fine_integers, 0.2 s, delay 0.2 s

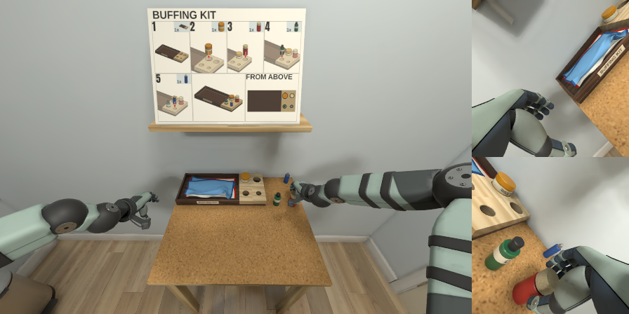R 584 -259 66, 17 -1 -99, 99 0 17, 51, tips 13 7 105, 18 72 106, 3 70 106, -10 69 102. L 476 310 123, 18 -1 -98, -98 1 -18, 60, tips 13 -3 105, 18 -75 106, 3 -75 106, -11 -75 102. Base. Head 0 38. Camera 141 1 633, 79 0 -62, 0 -100 0
58352,-25865,6628,21316,21305,1730,5086,1254,742,10468,1792,7163,10559,330,7013,10560,-1042,6945,10175,47643,30987,12311,-21206,21485,-2011,5963,1261,-307,10469,1780,-7543,10557,340,-7518,10567,-1097,-7546,10247,0,0,0,16,6644

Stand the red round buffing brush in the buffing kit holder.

58536,-25838,5300,21353,21273,1745,3732,1257,1384,10469,1789,6431,10560,332,6087,10563,-1041,6115,10178,47600,30985,12335,-21205,21485,-2024,5940,1269,-373,10467,1775,-7537,10552,345,-7469,10566,-1092,-7500,10246,-21,-9,0,-14,6664
